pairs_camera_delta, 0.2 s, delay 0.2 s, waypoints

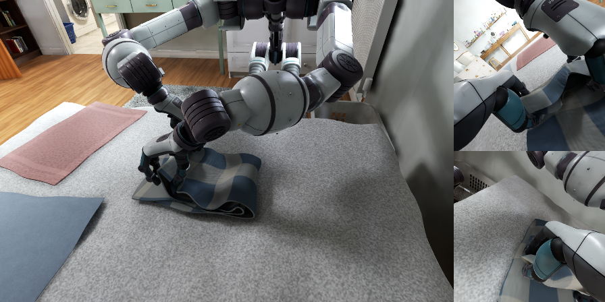R -120 -29 810, -4 75 66, 96 21 -18, 26, tips 21 34 154, 30 82 155, 6 81 155. L -158 71 683, -5 80 60, 96 20 -18, 30, tips 21 -33 153, 30 -83 155, 6 -83 154. Camera 544, -5 -77 -63

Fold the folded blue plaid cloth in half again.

R: position x=-4 y=-3 z=-2 rotation rx=+1.9 ry=-4.4 rz=+5.2 grip=+5 thumb thumb_x=+0 thumb_y=-3 thumb_z=+0 index index_x=+0 index_y=+3 index_z=+0 middle middle_x=+0 middle_y=+3 middle_z=+0 | L: position x=-4 y=-4 z=-1 rotation rx=+1.6 ry=-4.5 rz=+5.3 grip=+7 thumb thumb_x=+1 thumb_y=+4 thumb_z=+0 index index_x=+0 index_y=-3 index_z=+0 middle middle_x=+0 middle_y=-4 middle_z=+0
